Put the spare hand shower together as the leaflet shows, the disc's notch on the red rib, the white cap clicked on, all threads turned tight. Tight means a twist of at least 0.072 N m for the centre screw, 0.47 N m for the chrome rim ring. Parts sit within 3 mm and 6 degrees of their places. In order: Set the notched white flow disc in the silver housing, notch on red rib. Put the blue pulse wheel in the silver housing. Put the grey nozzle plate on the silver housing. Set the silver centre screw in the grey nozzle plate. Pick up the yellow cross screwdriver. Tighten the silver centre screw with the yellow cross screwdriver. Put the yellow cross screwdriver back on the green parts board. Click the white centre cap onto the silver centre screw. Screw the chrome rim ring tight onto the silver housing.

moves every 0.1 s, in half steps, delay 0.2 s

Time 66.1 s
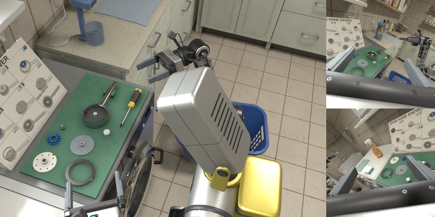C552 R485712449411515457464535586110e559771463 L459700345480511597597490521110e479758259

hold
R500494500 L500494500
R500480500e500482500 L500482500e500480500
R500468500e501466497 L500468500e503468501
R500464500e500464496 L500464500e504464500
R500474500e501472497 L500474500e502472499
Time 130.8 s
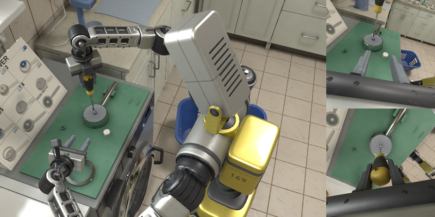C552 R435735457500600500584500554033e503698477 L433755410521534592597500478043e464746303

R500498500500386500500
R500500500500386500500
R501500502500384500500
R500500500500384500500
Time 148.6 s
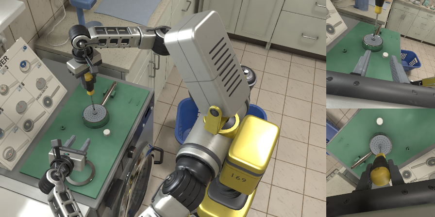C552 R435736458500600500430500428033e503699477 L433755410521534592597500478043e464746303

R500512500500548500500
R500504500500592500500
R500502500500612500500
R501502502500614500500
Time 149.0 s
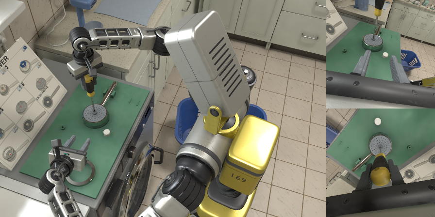C552 R435738458499600500420499440033e503700478 L433755410521534592597500478043e464746303

R501502502499614498500
R501502502499616498500
R502502499499616498500e497508499
R502502499499616498500
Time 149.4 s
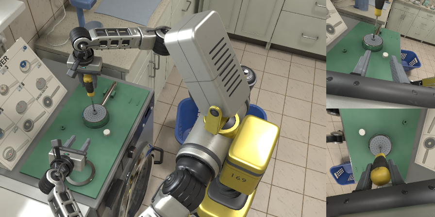C552 R435738458499600500402499521033e503700478 L433755410521534592597500478043e464746303

R502502499499614498500
R502502499499614498500
R502502499499616498500
R502502499499616498500
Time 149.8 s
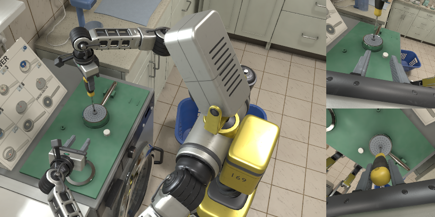C552 R436738458499600500453500588033e503700478 L433755410521534592597500478043e464746303

R502502499499614498500
R500502500499612498500
R499504498499606498500
R501504497499598498500
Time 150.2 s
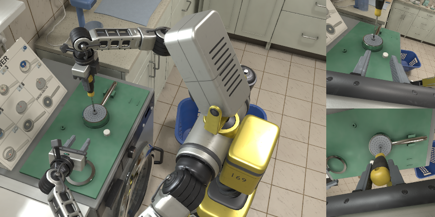C552 R436738458499600500538500593033e503700478 L433755410521534592597500478043e464746303

R502504499499594498500
R500504500497592499500
R500504500497594499500
R499504498499588498500
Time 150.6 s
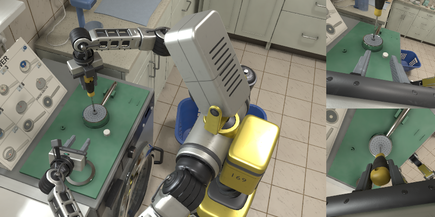C552 R436738457499600501591500542033e503700478 L433755410521534592597500478043e464746303

R499506498499556498500
hold
hold
hold
